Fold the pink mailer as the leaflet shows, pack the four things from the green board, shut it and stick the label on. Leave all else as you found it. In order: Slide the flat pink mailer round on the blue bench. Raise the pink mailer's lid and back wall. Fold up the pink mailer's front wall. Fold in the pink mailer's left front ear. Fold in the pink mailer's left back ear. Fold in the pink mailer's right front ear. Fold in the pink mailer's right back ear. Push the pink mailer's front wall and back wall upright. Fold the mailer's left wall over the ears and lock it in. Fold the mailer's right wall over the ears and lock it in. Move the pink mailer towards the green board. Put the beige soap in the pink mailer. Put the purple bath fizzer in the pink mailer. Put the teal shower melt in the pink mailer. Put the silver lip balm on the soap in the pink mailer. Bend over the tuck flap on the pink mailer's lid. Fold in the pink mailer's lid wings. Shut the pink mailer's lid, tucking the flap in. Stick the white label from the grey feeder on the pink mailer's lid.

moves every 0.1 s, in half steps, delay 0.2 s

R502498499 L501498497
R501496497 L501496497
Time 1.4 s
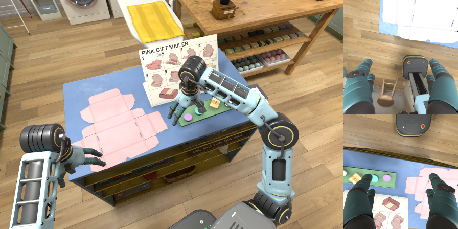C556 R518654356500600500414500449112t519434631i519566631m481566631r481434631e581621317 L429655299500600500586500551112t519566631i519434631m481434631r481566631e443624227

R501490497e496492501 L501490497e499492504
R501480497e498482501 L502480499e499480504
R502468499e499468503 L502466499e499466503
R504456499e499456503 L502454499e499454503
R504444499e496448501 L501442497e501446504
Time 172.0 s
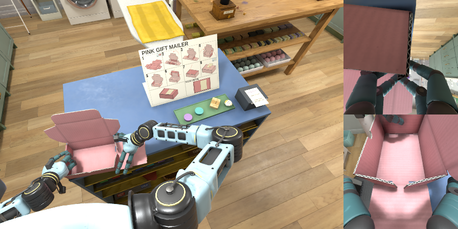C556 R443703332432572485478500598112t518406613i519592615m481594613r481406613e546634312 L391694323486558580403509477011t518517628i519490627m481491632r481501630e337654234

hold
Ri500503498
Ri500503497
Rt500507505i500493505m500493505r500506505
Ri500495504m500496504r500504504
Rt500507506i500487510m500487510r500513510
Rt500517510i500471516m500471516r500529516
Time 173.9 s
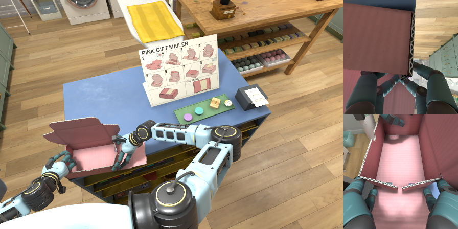C556 R442702331432572485478500598112t518425626i519575626m481561632r481438632e545634313 L391694323486558580403509477010t518517628i519491627m481492632r481502630e337654234

Ri500493504m500504499r500496499 Lr500499500
Rt500506503m500503499r500497499
Ri500494503m500502499 Lr500498500
R496500499r500498499
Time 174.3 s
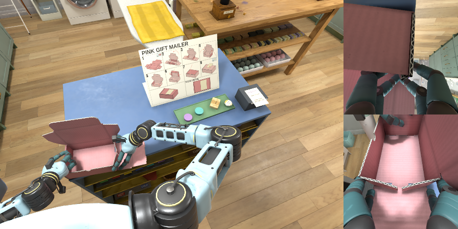C556 R442702331432572485478500598112t518424626i519575626m481567630r481433630e545634313 L391694323486558580403509477010t518517628i519491627m481492632r481503630e337654234

hold
Rm500501499
hold
hold
Rm500501500
Ri500494503
Lr500499500
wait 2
Lt501494502i500504500m500502498
hold
Lt501495502m500501498
Lt500494502i500504501m500504498
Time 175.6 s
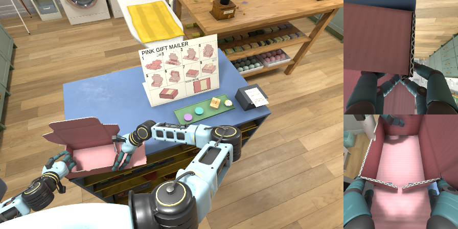C556 R442702331432572485478500598112t518424626i519576626m481570629r481431629e545634313 L391694323486558580403509477008t518515629i519491627m481492631r481503630e337654234

Lm500505497
Lt500494501
hold
hold
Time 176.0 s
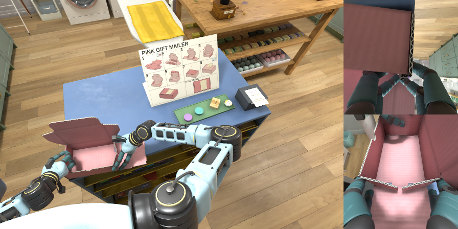C556 R442702331432572485478500598112t518424626i519576626m481570629r481431629e545634313 L391694323486559580403509477006t518513633i519491630m481492630r481502630e337654234

hold
L500508500t500498496i500509496
L500504500t500498495i500514494
L500500500t500499495i500515493
L500496500t500495494i500515492
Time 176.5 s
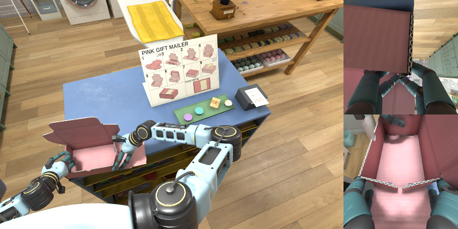C556 R442702331432572485478500598112t518425626i519576626m481570629r481431629e545634313 L391694323487559580403508477005t518513632i519492630m481490631r481503630e337654234

Lt500491495i500515492
L501496497t501487497
hold
hold
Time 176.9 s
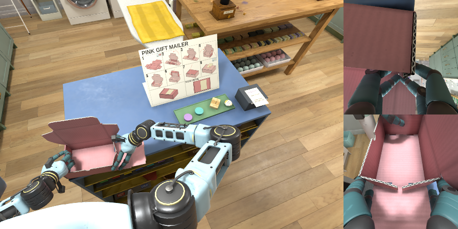C556 R442702332432572485478500598112t518425626i519576626m481570629r481431629e545634313 L390694324487559579403509477004t518515629i519495629m481492630r481504631e337654234

L501498497i500505498
Li500508496
Li500511494
Li500514493
Li500515492r500507499
hold
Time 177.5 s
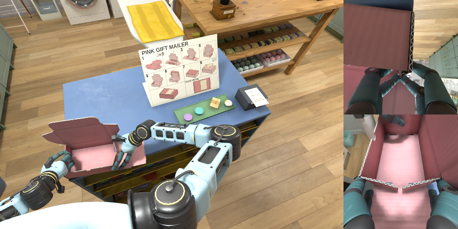C556 R442702332432572485478500598112t518425626i519576626m481570629r481431629e545634313 L390694323487560579403509477004t519513631i519493630m481492630r481504631e337654234

Lr500507499
Lm500504499r500508500
Lm500506498r500510500
Lm500508497r500510501
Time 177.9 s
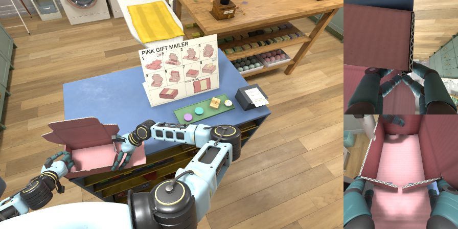C556 R442702332432572485478500598112t518425626i519576626m481570629r481431629e545634313 L390694323487560579403509477004t519513631i519493630m481495629r481512630e337654234

Li500515492m500509496r500511501
hold
hold
hold
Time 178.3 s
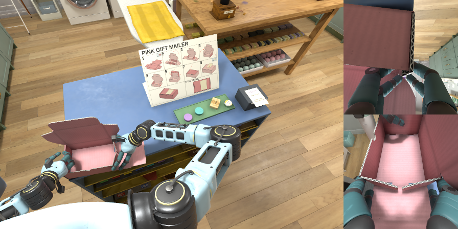C556 R442702332432572485478500598112t518425626i519576626m481570629r481431629e545634313 L391694323487560579403508477004t519514631i519494629m481497629r481524631e337654234

L502504499
L500510500
L500514500
L500516500
L500516500i500505498m500500499r500501500
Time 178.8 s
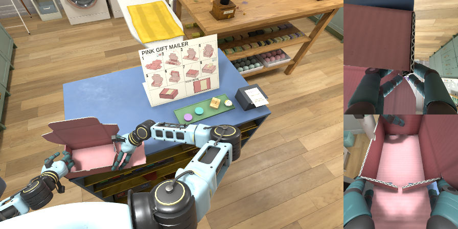C556 R442702332432572485478500598112t518425626i519576626m481570629r481431629e545634313 L391694324487559579403508478004t519514631i519494629m481497629r481526632e337654234

Li500507496m500501498
Li500510495
Li500513493m500503497
L500514500i500515492m500505497
